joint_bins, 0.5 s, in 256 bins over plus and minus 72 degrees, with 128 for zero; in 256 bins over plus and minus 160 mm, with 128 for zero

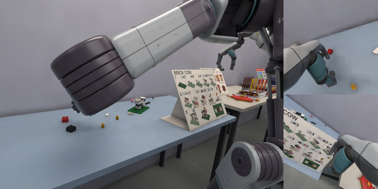R joints 82 55 -55 122 -107 86 -157, 594 -178 338, -17 -14 -98, 78 59 -22, 45, tips 21 26 153, 30 90 155, 5 91 154. L joints -38 40 42 125 22 -70 69, 275 684 71, 0 -2 -100, -42 -91 2, 33, tips 23 -21 139, 24 -95 140, 9 -54 93. Torso joints 511. Base. Camera -554 477 394, 97 -8 -24, -6 -99 9

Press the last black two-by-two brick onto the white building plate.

128 128 128 128 128 128 128 96 128 128 128 128 128 128 128 128 128 122 124 132 120 130 142 123 71 128 128 128 128 128 128 128 128 128 128 128 128 128
